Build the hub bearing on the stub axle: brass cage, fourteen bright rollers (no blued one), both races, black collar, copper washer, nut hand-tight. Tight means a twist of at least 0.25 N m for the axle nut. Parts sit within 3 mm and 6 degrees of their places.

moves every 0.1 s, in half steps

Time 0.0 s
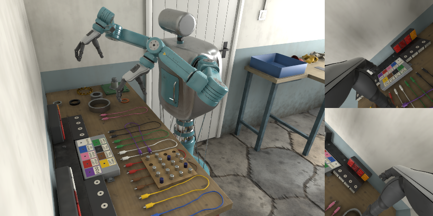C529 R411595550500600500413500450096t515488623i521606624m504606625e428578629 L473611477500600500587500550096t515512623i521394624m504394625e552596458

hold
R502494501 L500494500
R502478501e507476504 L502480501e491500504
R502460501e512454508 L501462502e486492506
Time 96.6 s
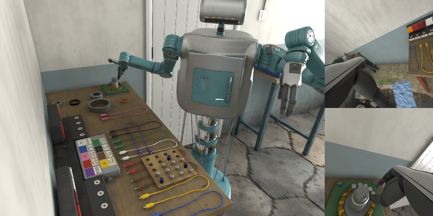C529 R429659647467594510516495599011t515528624i515566625m507542570e511635623 L605591427500600500530500595096t515512623i521394624m504394625e668587467

R492464440509464496500e507486512
R491476435509462496500e507488510
R494484434507462496500m500501501
R494490434508462494500m500501501
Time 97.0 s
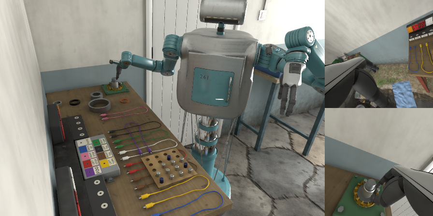C529 R427653632468594508485487598011t515528624i515566626m507542572e513632625 L605591428500600500530500595096t515512623i521394624m504394625e668587467

R494492434510462494500m500501501
R494494432509462496500m500501501
R496496432507462496500m500501501e500490508
R496498432507462496500e495486511
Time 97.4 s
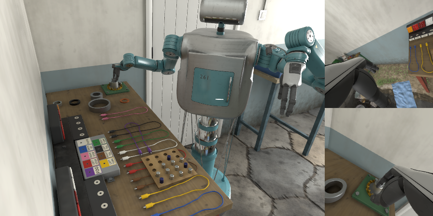C529 R426652618470595506458481589012t515528624i515566625m507543574e513631627 L605591427500600500530500595096t515512623i521394624m504394625e668587467

R497500431509462496500e493486510
R497502429509462496500e490490507
R500502427507464496500e486492504
R500502425507464496500e482492503
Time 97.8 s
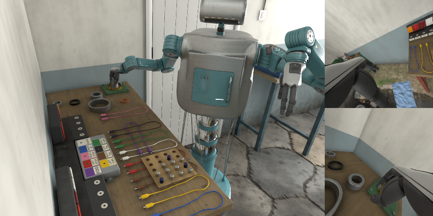C529 R426652602471596504435477573012t515528624i515566625m507544574e511628628 L605591427500600500530500595096t515512623i521394624m504394625e668587467

R502502426509462496500e481492503
R503502424510462494500e474492505
R505504422508462494500e468492502
R506504421507462496500e465492499
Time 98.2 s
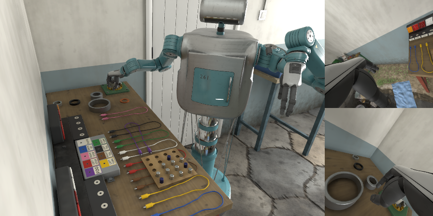C529 R426653588473596503419476553012t515528624i515566625m507544574e505627629 L605591427500600500530500595096t515512623i521394624m504394625e668587467

R506506421507462496500e462494496
R508504419510462494500e457496492
R511506416510462494500e452496487
R512506412507462496500e449498482
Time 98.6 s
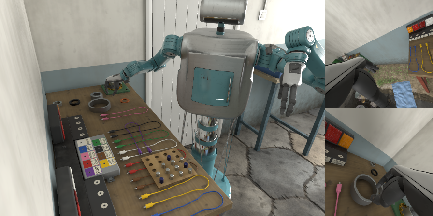C529 R428654568476597503406476523012t515528624i515566625m507544574e496626627 L605591428500600500530500595096t515512623i521394624m504394625e668587467

R515506411507462496500e444498478
R517506409507462496500e440498471
R520506408508464494500e436498463
R523508405508462494500e436500455
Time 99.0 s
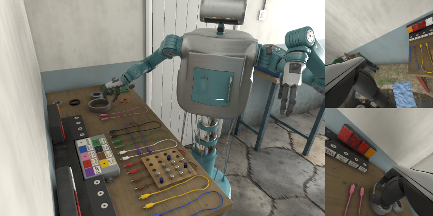C529 R432656548478598503402479496012t515528624i515566625m507544574e483625621 L605591428500600500530500595096t515512623i521394624m504394625e668587467

R526510401509462496500e434500448
R529510398509462496500e432498437
R533510395508464494500e433498427
R538510394508464494500
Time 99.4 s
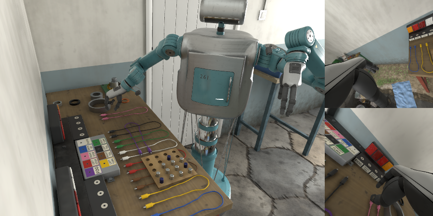C529 R439658527480598504407483468012t515528624i515566625m507544574e468625607 L605591428500600500530500595096t515512623i521394624m504394625e668587467

R540510395507466496500
R542508395505468495500
R546510396505470495500
R549510398505470495500
